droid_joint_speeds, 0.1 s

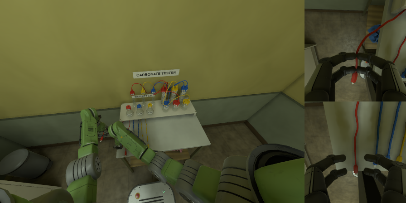R joints -46 23 9 65 140 120 -85, 424 157 40, 0 0 -100, 0 -100 0, 39, tips 19 -27 130, 18 27 131, -18 27 131, -18 -28 131. L joints 15 -6 69 28 144 111 -141, 522 320 79, 0 0 -100, 0 -100 0, 0, tips 18 10 132, 18 -5 132, -18 -6 132, -18 10 132. Torso joints 743. Base. Camera 113 -8 831, 68 -9 -73, -13 -99 0

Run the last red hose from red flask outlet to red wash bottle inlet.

[0.00, 0.00, 0.00, 0.00, 0.00, 0.00, 0.00, 0.69, 0.000, 0.000, 0.000, 0.000, 0.000, 0.000, 0.000, 0.000, 0.000, 0.000, 0.000, 0.000, 0.00, 0.00, 0.00, 0.00, 0.00, 0.00, 0.00, 1.00, 0.000, 0.000, 0.000, 0.000, 0.000, 0.000, 0.000, 0.000, 0.000, 0.000, 0.000, 0.000, 0.000, 0.000, 0.000, 0.00]
